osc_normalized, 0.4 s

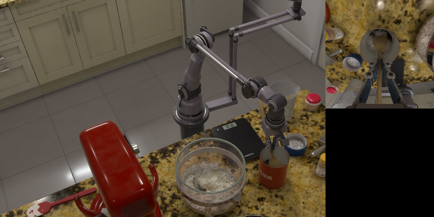R 440 169 1067, -5 2 -100, -10 -100 -2, 9. Camera 1372 -409 2345, -70 14 -70, 29 95 -9

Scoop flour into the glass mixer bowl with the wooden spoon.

[-0.156, 0.012, 0.080, -0.032, -0.437, 0.000, 1.00]
